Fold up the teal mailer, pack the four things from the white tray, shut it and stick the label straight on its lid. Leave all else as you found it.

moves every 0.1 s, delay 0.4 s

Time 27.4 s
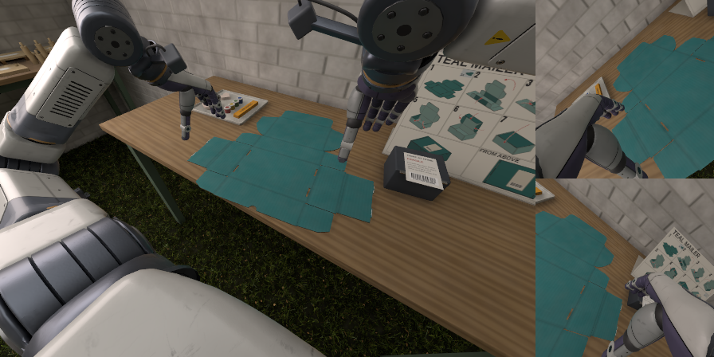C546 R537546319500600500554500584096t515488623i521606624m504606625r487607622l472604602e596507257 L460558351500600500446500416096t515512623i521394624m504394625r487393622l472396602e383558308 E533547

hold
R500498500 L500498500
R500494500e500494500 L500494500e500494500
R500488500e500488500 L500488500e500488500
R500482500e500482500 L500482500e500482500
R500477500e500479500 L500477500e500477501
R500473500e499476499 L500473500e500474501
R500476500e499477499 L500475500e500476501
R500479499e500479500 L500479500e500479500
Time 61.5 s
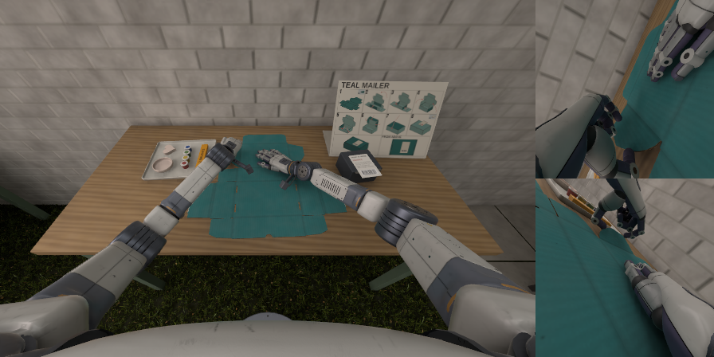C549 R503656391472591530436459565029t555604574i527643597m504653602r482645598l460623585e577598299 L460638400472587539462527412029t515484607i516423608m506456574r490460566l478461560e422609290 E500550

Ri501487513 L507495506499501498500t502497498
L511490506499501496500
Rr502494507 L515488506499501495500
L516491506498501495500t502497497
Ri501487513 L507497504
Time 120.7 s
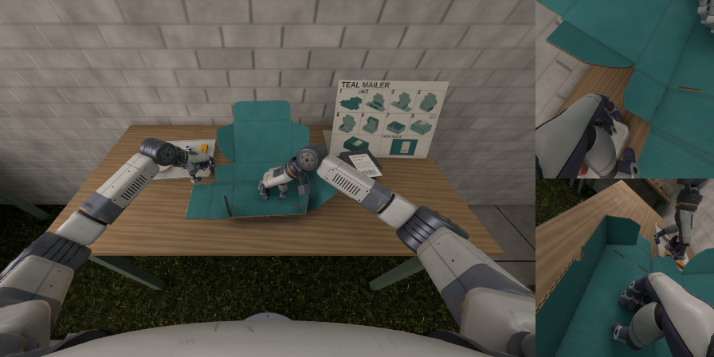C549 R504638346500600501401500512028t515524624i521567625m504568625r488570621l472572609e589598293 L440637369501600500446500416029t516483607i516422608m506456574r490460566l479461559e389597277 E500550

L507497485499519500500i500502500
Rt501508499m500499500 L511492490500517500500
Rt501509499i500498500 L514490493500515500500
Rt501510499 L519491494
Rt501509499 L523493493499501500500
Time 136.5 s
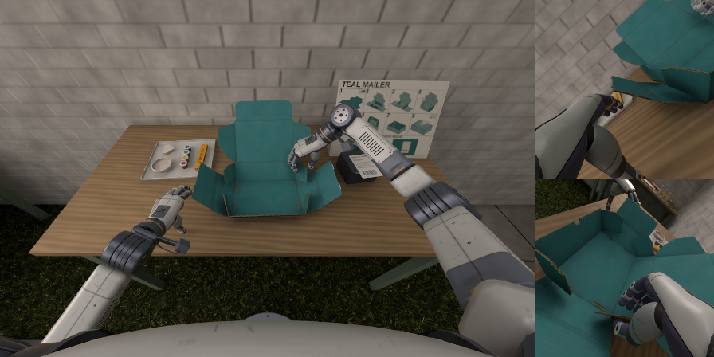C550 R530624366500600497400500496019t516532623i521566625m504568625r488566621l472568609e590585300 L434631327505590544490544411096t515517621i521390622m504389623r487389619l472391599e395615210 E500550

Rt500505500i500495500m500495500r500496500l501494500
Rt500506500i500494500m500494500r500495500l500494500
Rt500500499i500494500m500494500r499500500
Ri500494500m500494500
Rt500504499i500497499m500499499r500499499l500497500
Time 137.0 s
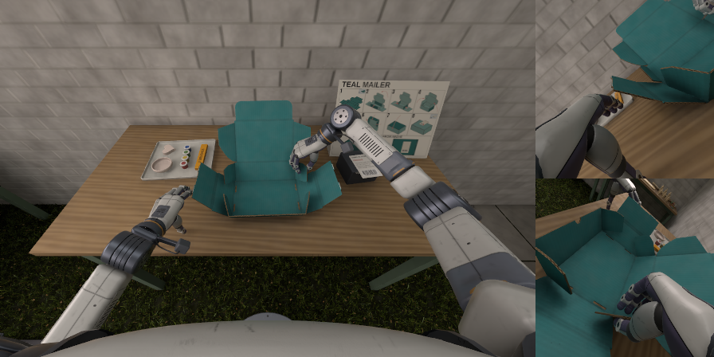C550 R530625366500600497400500496011t515534625i521559626m504560626r488560622l472558610e590586300 L434631327505590544490544411096t515517621i521390622m504389623r487389619l472391599e395615210 E500550

Rt502517495i500494497m500497498
Rt503529489i499489494m501495496r501497499
Rt504531486i499486493m501491496r501496499
R499501500t503528487i499484492m501490495 L502499500
R495502499502500500500 L515491500
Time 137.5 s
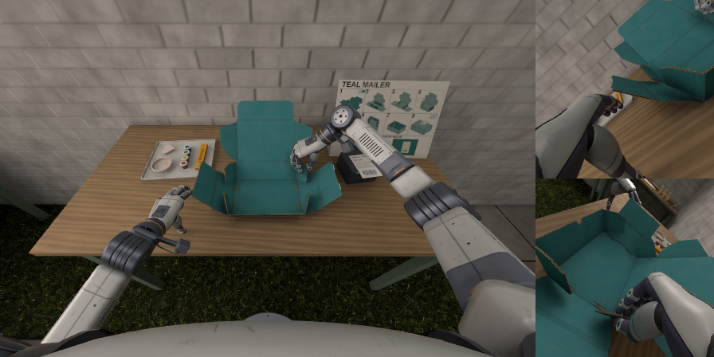C550 R530625366500600497400500496003t515535624i521551625m504555626r487559621l472552610e590585300 L434631327505590544490544411096t515517621i521390622m504389623r487389619l472391599e395615210 E500550

R491504497505500500500t503526487r500497499 L531482501
R490507491512500500500m500492496e516508486 L548473502
R490509486518501500500 L556470502
R492511485520500500500t504525488i503481491r500499500 L553475502
R494513487518500501500 L542485502
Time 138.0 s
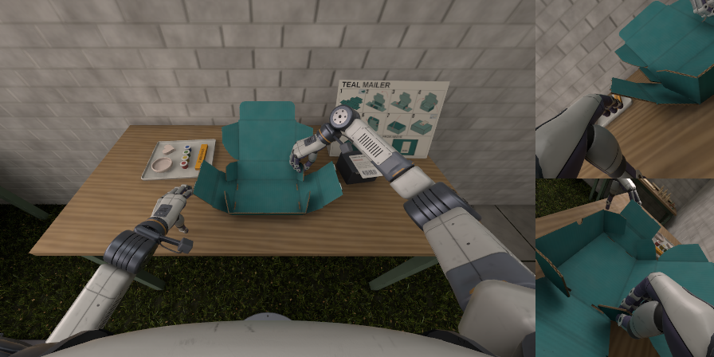C550 R529624366500600499400500496000t514541623i517552625m504554625r488556621l472551610e591586300 L438629327505590544490544411096t515517621i521390622m504389623r487389619l472391599e396616211 E500550

R496516487520500501500t503523489i502479490m501494497 L525494502
R498520485523500501500 L512498502
R499520485523500501500
R500519487520500500500 Li501499500
R499518491513499500500
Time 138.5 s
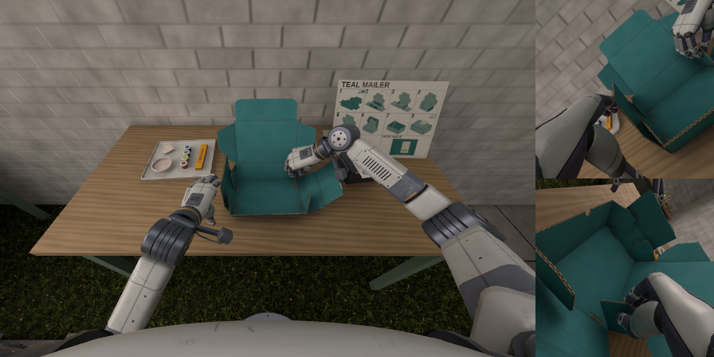C549 R524626361499597526400500497000t515543623i518555625m504553624r488554620l472551610e599591291 L460618327505590544491544411096t515517621i521390622m504389623r487389619l472391599e415628225 E500550

R499518494505499500500
R499517496t503527487i498483493r500499500
hold
Li501499499
R499515497
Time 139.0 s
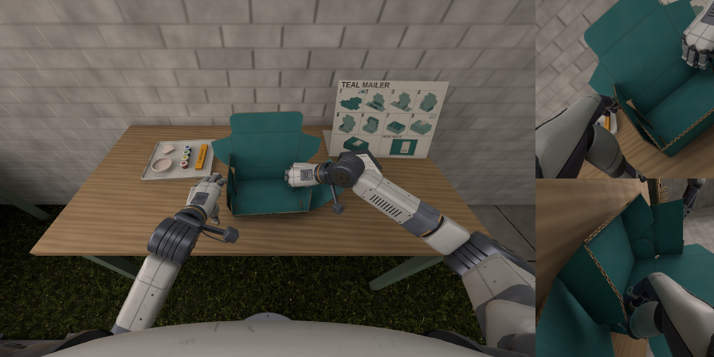C549 R524631357498580560400499497000t515541623i522554625m505552624r488554620l472551610e608598277 L463617328505590544491544411096t515517621i521390622m504389623r487389619l472391599e419629227 E500550

Ri492484493r500499500
hold
Li501500500
L501501503
hold
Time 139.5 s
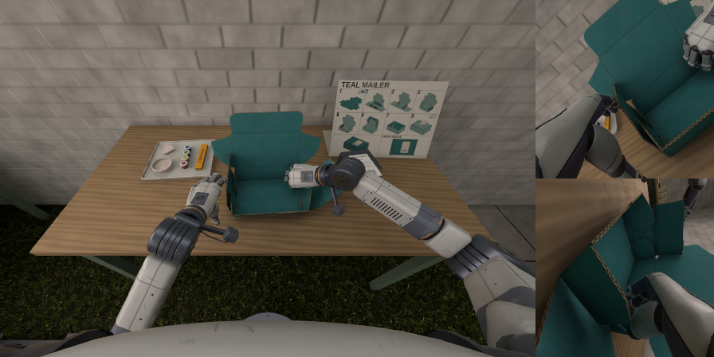C549 R524632357498579561400499498000t514541623i528554626m505552624r488553620l472551610e609598276 L463617328505590544491544411096t515517621i521389621m504389623r487389619l472391599e418629227 E500550

hold
hold
R499514498498501496500 L510502505501495500500e516504501
R498515498498502494500 L520503507503489500500e530507504
R498515498497503493500 L526503507502483500500e540509510
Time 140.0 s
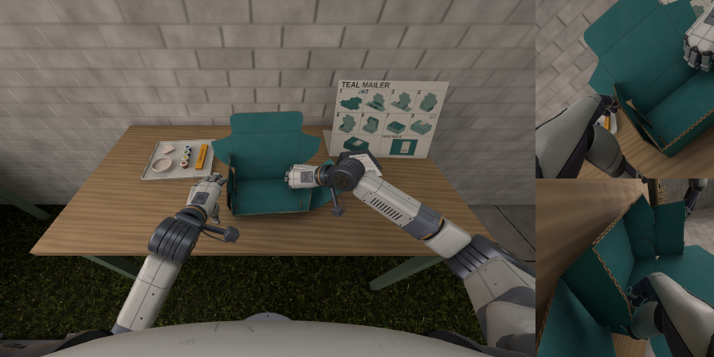C549 R524632357498580560400499498000t513541623i525555626m505552624r488552620l472551610e609598276 L463617328505590544491544411096t515517621i521390621m504389623r487389619l472391599e419629228 E500550

R498516498497504493500 L524502505501480500500e537507517
R498516498497504492500 L519502507503486500500i502499500e520503516
R498516498498503493500 L512504509505495501500e499500510
R498514499498502495500 L506505511507502502500e487498503
L503505510508504502500e485498499
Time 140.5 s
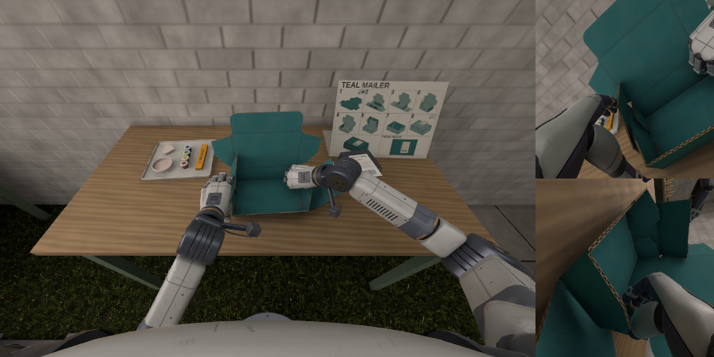C549 R524632357505579561400505502000t513541623i525555626m505552624r488552620l472551610e607599277 L470618330497588547506547412096t515517621i520390621m504389623r487389619l472391599e428632229 E500550

L502506510508505501500t500499500
L502506510507505501500i503501501
L502506510507505501500
L502506510507505501500
L501505507t500498500
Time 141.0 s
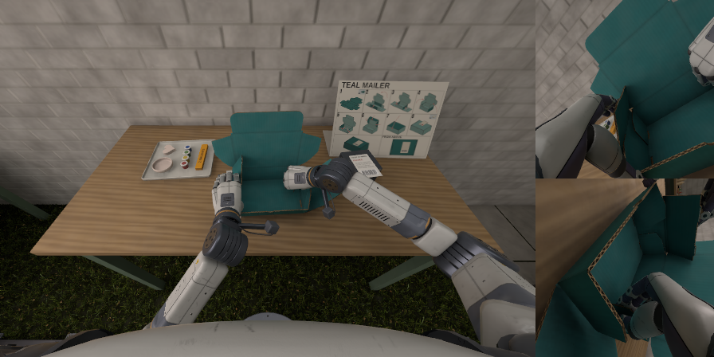C549 R524633357513579560401511507000t512540623i525554626m505552624r488552620l472551610e605600278 L474619334493582556511557418096t515518621i520389621m504389623r487389619l472391599e430632233 E500550

L500503505502502500500
hold
Lt500498501i502502501
hold
L501503504498506501500t501498501
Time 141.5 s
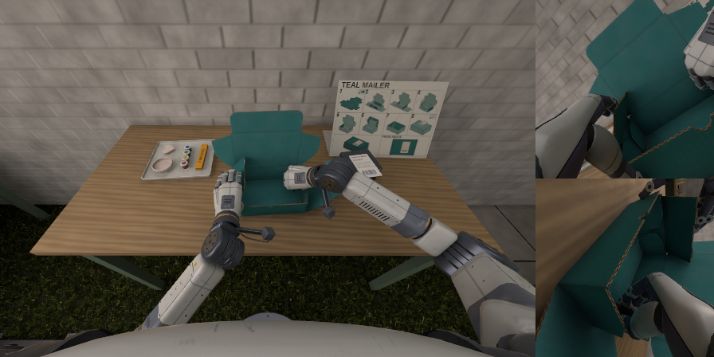C549 R524633357513579560401511507000t512540623i525554626m505552624r488552620l472551610e605600278 L475620337496576565505565424096t515518620i521389622m504389623r487389619l472391599e424631231 E500550

L503506505496515501500i502501500
L503507506493522501500i502501500
L503508506489522503500t500498501
L503509506487519506500e457477540
L503510506485514509500t498498501e471479542
